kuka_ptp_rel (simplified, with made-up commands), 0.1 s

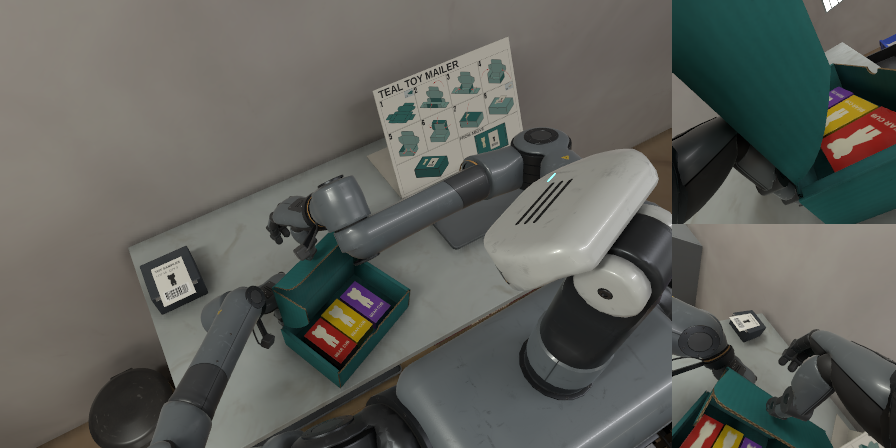R joints 67 34 -71 115 36 -79 74, 523 94 289, 4 2 -100, 93 35 4, 52, tips 17 13 123, 27 81 125, 6 81 125, -13 40 67. L joints 29 52 -52 94 99 -34 -49, 533 114 56, 2 -28 -96, -41 87 -27, 85, tips 16 4 124, 28 -97 125, 6 -97 125, -13 -41 67. Torso joints 748. Base. Camera -31 251 1074, 56 -25 -79, -48 -87 -7

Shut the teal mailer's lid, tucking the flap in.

R: PTP_REL {A1 -0.96, A2 0.29, A3 -0.77, A4 1.19, A5 -1.33, A6 -0.24, A7 0.84}
R: GRIP(51.9)
L: PTP_REL {A1 -0.02, A2 -0.04, A3 0.08, A4 -0.13, A5 0.15, A6 -0.09, A7 -0.19}
L: GRIP(85.4)
L: SET_thumb({thumb_x 1.1, thumb_y 0.0, thumb_z 0.0})
